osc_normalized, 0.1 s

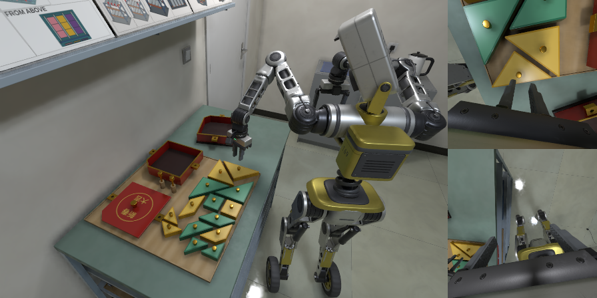R 274 52 1153, 0 0 -100, 0 -100 0, 110. L 113 453 963, 0 0 -100, 70 72 0, 28. Base. Camera -727 479 1664, 78 4 -62, 6 -100 2

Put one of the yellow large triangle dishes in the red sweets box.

[0.000, 0.000, 0.000, 0.000, 0.000, 0.000, -1.00, 0.000, -0.003, -0.001, 0.004, 0.001, 0.005, 0.49, 0.000, 0.000, 0.000]
